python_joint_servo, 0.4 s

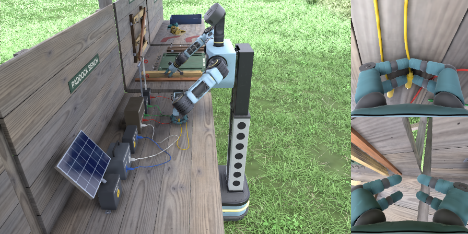R joints 38 101 -70 134 22 -56 -8, 422 -445 145, 61 -35 -71, 32 93 -18, 25, tips 19 -20 109, 19 21 109, -19 21 109, -19 -21 110. L joints 56 38 -99 119 51 -78 -86, 302 90 -9, 0 0 -100, 99 14 0, 0, tips 19 4 106, 19 -6 106, -19 -10 106, -19 12 107. Torso joints 786. Base. Camera 210 1732 977, 6 -87 -49, -100 -5 -4
right.servo_j([0.671, 1.766, -1.217, 2.338, 0.376, -0.977, -0.137])
right.gripper.move(0.025)
right.move_thumb(0.019, -0.020, 0.109)
right.move_index(0.019, 0.021, 0.109)
right.move_middle(-0.019, 0.021, 0.109)
right.move_ring(-0.019, -0.021, 0.110)
left.servo_j([0.973, 0.669, -1.720, 2.069, 0.895, -1.363, -1.493])
left.gripper.move(0.000)
left.move_thumb(0.019, 0.004, 0.106)
left.move_index(0.019, -0.006, 0.106)
left.move_middle(-0.019, -0.010, 0.106)
left.move_ring(-0.019, 0.012, 0.107)
torso.move(0.786)
base.move(0.000, 0.000, 0.000)

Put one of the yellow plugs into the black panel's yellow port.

right.move_ring(-0.019, -0.022, 0.110)
left.servo_j([0.978, 0.671, -1.716, 2.080, 0.901, -1.372, -1.489])
left.move_thumb(0.019, -0.009, 0.094)
left.move_index(0.019, 0.014, 0.085)
left.move_middle(-0.019, 0.010, 0.086)
left.move_ring(-0.019, -0.010, 0.085)
